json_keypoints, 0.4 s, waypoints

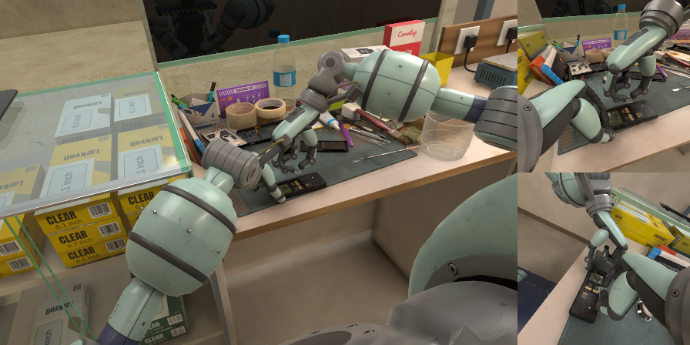R 577 14 28, -19 -1 -98, 3 100 -2, 1, tips 17 34 106, 18 57 108, 6 44 67, -10 41 59. L 556 72 15, 2 -49 -87, -100 -3 -1, 27, tips 16 -18 124, 16 -76 125, 6 -44 70, -10 -41 62. Camera 39 259 447, 78 -24 -58, -33 -94 -7
{"right": {"points": [599.9, 15.6, 145.8, 576.2, 3.6, 28.3, 576.9, 25.1, 27.9], "thumb": [17.5, 34.2, 106.1], "index": [18.4, 57.1, 107.9], "middle": [6.3, 44.2, 67.3], "ring": [-10.3, 41.3, 59.5]}, "left": {"points": [553.7, 131.1, 119.4, 532.7, 71.5, 14.7, 579.7, 73.0, 14.9], "thumb": [15.7, -17.7, 124.4], "index": [15.6, -75.8, 125.3], "middle": [6.4, -43.6, 70.3], "ring": [-9.6, -40.6, 62.0]}}

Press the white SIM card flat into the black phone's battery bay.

{"right": {"points": [591.9, 21.3, 129.9, 568.0, 10.2, 12.4, 568.8, 30.3, 12.0], "thumb": [17.5, 36.2, 105.1], "index": [18.4, 55.1, 106.8], "middle": [6.3, 44.2, 67.5], "ring": [-10.3, 41.2, 59.5]}, "left": {"points": [554.0, 130.9, 117.9, 540.5, 71.7, 13.2, 571.9, 72.7, 13.3], "thumb": [14.7, -24.9, 123.4], "index": [15.7, -69.0, 124.3], "middle": [6.4, -43.6, 66.2], "ring": [-9.6, -40.6, 58.1]}}
